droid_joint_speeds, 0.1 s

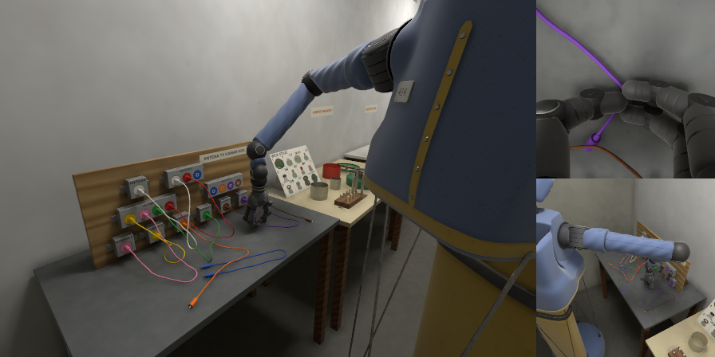R joints 58 88 -103 113 -47 -20 74, 405 -646 13, 4 -4 -100, 83 55 1, 0, tips 0 -10 158, 15 6 158, -15 5 160. Torso joints 883. Base. Camera 501 461 610, -13 -94 -31, -99 13 0

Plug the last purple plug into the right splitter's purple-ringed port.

[-0.09, -0.08, 0.02, 0.29, -0.05, -0.27, 0.45, 1.00, 0.000, 0.000, 0.000, 0.000, 0.000, 0.000, 0.000, 0.000, 0.000, 0.000, 0.000, 0.000, 0.00]
